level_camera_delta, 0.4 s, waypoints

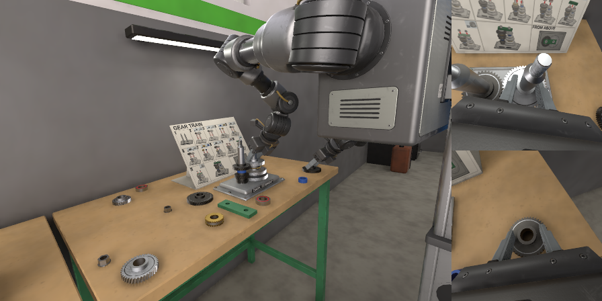R 400 331 1051, -42 71 57, 80 0 60, 51. L 105 242 928, -35 71 61, 87 0 50, 36. Base. Camera 358, -1 22 98, 100 6 0

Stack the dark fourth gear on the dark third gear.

R500501500500499500449 L500499500500500500518 B500500500
